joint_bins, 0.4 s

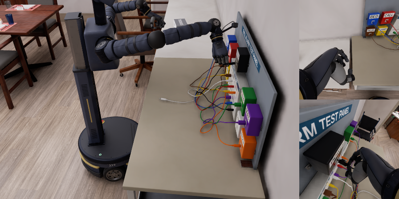R joints 114 30 -116 46 -107 95 -61, 699 -449 261, 32 -8 -94, -25 -97 0, 0, tips 16 36 107, 19 52 109, 7 45 63, -10 43 56, -22 42 51. L joints 105 88 -85 132 90 -60 62, 437 251 225, 4 -50 -87, -100 -7 0, 13, tips 17 -27 107, 17 -67 107, 6 -43 74, -10 -40 66, -21 -39 59. Torso joints 595. Base. Camera 173 -1664 941, 7 82 -57, 99 -12 -4

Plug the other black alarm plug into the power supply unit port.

135 141 127 157 118 120 154 1 128 130 127 128 126 127 128 128 128 128 128 128 128 128 128 128 128 128 128 128 128 128 35 128 128 128 128 128 128 128 128 128 128 128 128 128 128 128 128 128 128 128
